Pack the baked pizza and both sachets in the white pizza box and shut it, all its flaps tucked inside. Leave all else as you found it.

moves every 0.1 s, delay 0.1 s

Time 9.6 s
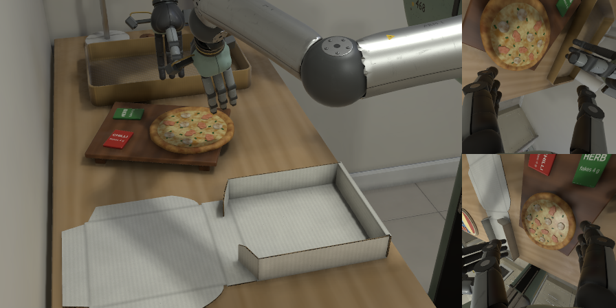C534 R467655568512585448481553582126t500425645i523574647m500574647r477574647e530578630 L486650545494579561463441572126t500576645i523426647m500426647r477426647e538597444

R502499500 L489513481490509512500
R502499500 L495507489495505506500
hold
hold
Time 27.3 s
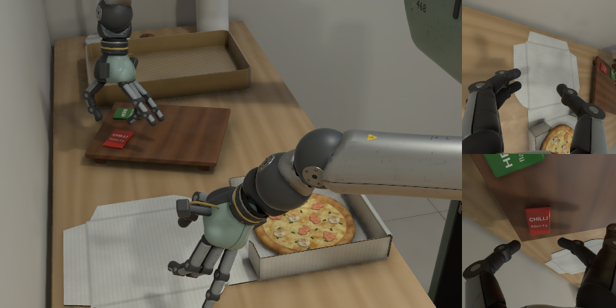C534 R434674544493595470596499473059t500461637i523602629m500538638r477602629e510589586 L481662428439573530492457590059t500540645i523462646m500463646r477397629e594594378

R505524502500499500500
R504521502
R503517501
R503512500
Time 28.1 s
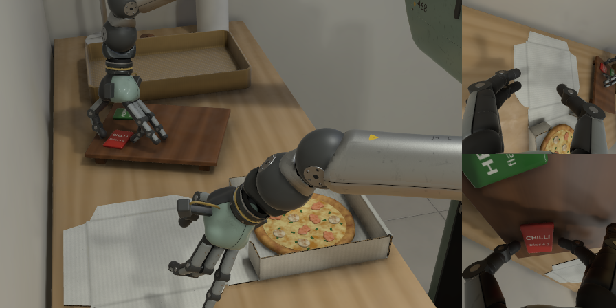C534 R434686544492595470596500473059t500461636i523602629m500538638r477602629e510596584 L482662428439573530492456590059t500540645i523462646m500463646r477397629e594594378

Rt500500499m500498498
Rt500504494m500495493
Rt500508493m500492492
R504502501t500511494m500490494
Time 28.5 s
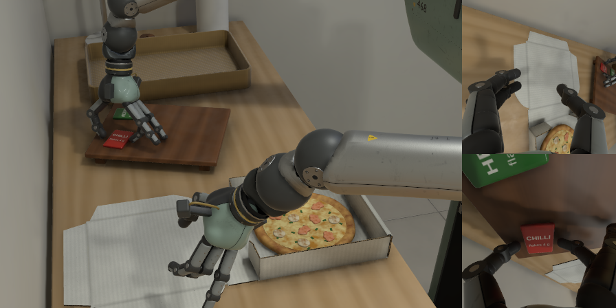C534 R434687544492595470596500473056t500462635i523602629m500535636r477602629e510596584 L481662428439573530492456590059t500540645i523462646m500463646r477397629e594595378

Rt500509497m500489498
Rm500489500
Rt500495505m500499500
Rt500496505i500497503m500496497r500499501
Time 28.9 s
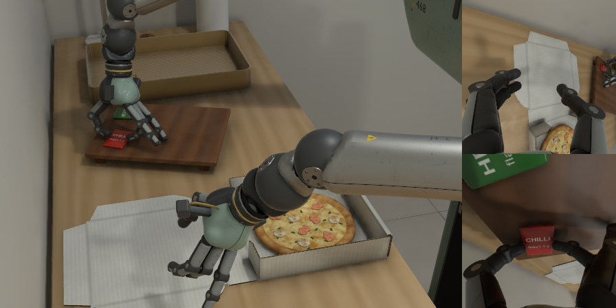C534 R435687544493595470596499473039t500470629i523602629m500527632r477602629e510596583 L481662428439573530492456590059t500540645i523462646m500463646r477397629e594594378

Rt500498504i500494505m500496497r500496504
Rt500501500m500495498r500495505
R502498501t500504496i500494505m500495499r500494505
R502494501t500505496i500494505r500495504
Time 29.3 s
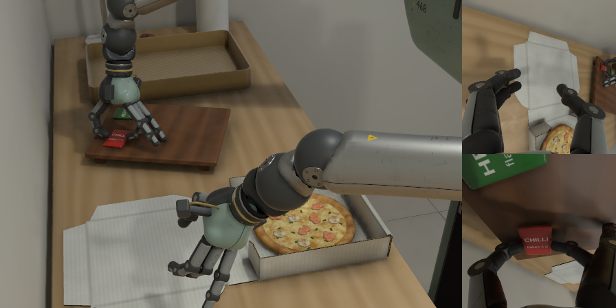C534 R435687544493595470596499473040t500467633i523598633m500525630r477599632e510596583 L481662428439573530492456590059t500540645i523462646m500463646r477397629e594594378

R502490501t500505496i500494505m500495499r500496503
R502483500
R502477500i500498501m500494498r500499500
R503475500t500506497i500499501m500490498r500499500
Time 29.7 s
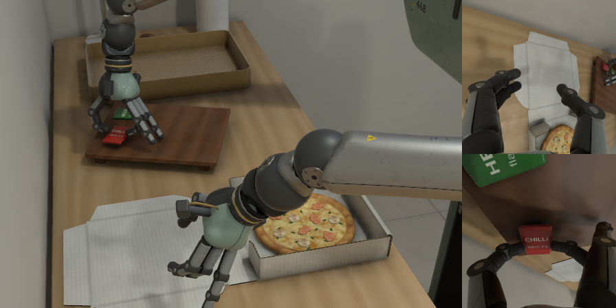C534 R434683544493595470596499473038t500469630i523593637m500525631r477592638e510594585 L481662428439573530492456590059t500540645i523462646m500463646r477397629e594595378

R503477501t500504498i500498501m500493499
R503484501t500503498i500501499m500495499
Ri500503498m500495498r500505497
Rr500506496
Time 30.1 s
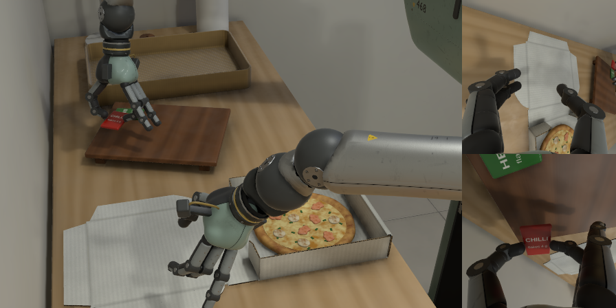C534 R435674544493595470596499473037t500469629i523588641m500524632r477587642e510589588 L481662428439573530492456590059t500540645i523462646m500463646r477397629e594594378

hold
hold
hold
hold
R504499501
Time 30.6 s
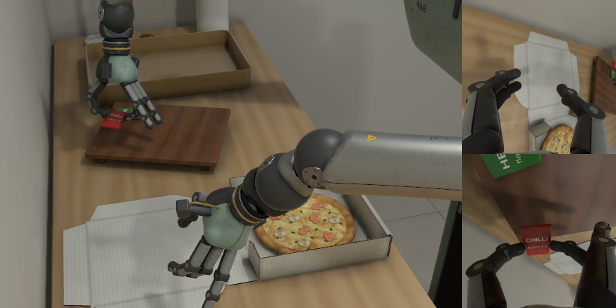C534 R435674544493595470596499473036t500470629i523592638m500524631r477591639e510589588 L481662428439573530492456590059t500540645i523462646m500463646r477397629e594594378

hold
hold
Ri500501499r500502498
R502499500
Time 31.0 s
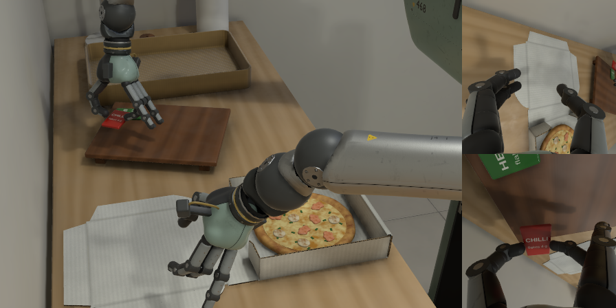C534 R435674544493595470596499473036t500470629i523592638m500524631r477591639e510589589 L481662428439573530492457590059t500540645i523462646m500463646r477397629e594594378

R507499496500499500500
R519499489500496500500
R533500481500492499500
R545500473500489498500
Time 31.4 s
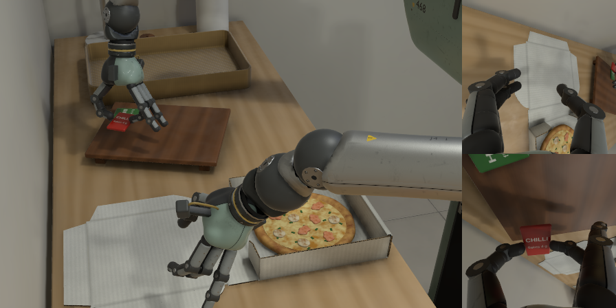C534 R440674540494595470597499477036t500470629i523590639m500524631r477588640e511589592 L481662428439573530492456590059t500540645i523462646m500463646r477397629e594594378

R551500468500487498500
R553499465500487498500
R554500465500487498500m500494497
R553500466500487498500t500503500e499501495
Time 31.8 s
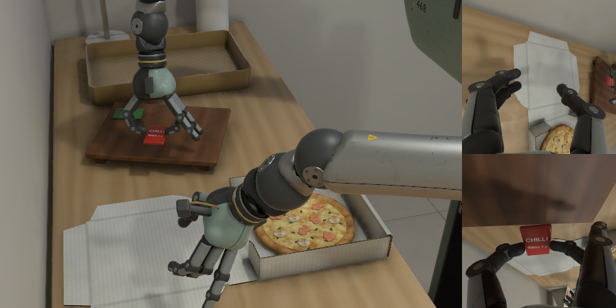C534 R462674525502595470600496496036t500470629i523590640m500524631r477588640e513590598 L481662428439573530492456590059t500540645i523462646m500463646r477397629e594594378

R554500466500486498500t500502500i500503498r500504497e496500489
R553500465500486498500t500503499
R553501465500487498500t500503499i500502498m500495498
R553500466500487498500i500502499
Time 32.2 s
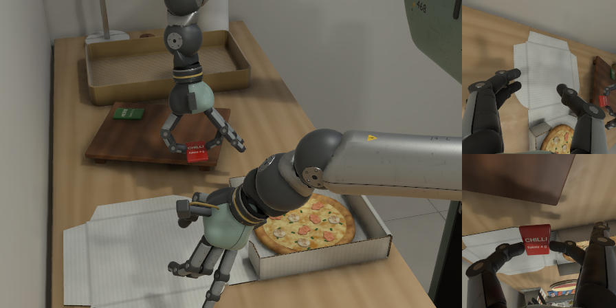C534 R485675510511595472598494516036t500469629i523591638m500523631r477588640e512590595 L481662428439573530492456590059t500540645i523462646m500463646r477397629e594595378

R553500466500486498500r500505497
R554500465499486497500i500498501
R553500466499487497500i500499501
R551501467500487498500
